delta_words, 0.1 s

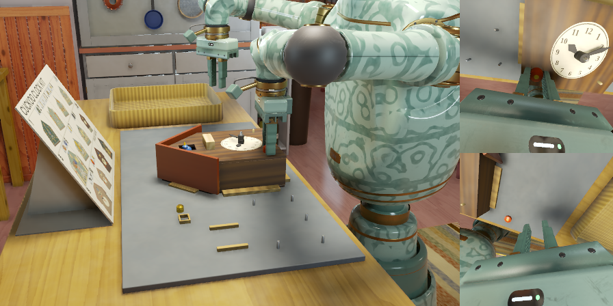R -35 301 1298, 0 100 0, -76 -1 65, 23. L 84 377 1000, 0 100 0, -13 0 99, 24. Base. Camera 475, 0 36 93, 100 1 0

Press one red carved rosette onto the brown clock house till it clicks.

R left 2 near 1 tipaway 0 L right 1 down 1 tipaway 0 close 24 B500500500
